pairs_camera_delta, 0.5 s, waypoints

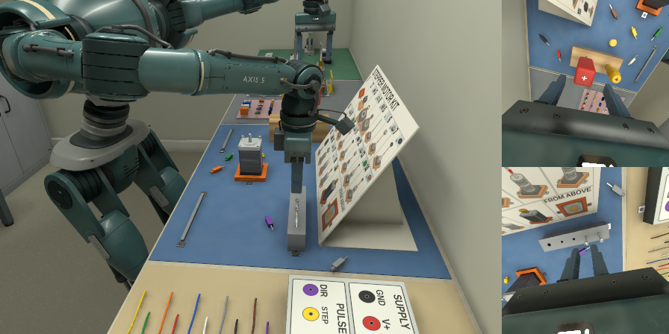R 92 32 744, 3 88 48, -13 48 -87, 22. L 186 -326 1095, 5 88 48, -99 0 11, 70. Base. Camera 516, -5 -87 -48

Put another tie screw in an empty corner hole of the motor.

R: position x=+3 y=+28 z=+12 rotation rx=-0.1 ry=+0.1 rz=-0.1 | L: position x=+0 y=+0 z=+0
